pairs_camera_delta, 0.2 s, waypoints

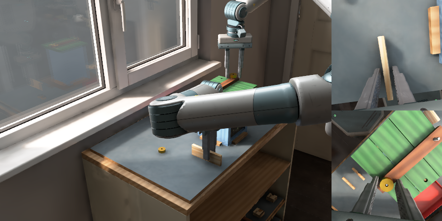R 279 -148 1481, 4 89 45, -100 2 5, 39. L 164 164 1354, 4 89 46, 65 -37 66, 27. Base. Camera 816, -4 -89 -45

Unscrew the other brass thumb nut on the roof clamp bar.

R: position x=+0 y=-1 z=+0 rotation rx=+1.1 ry=+22.9 rz=+11.7 grip=-21 | L: position x=+0 y=+0 z=+0 | base forward=+0 left=+0 turn_left=+0.0
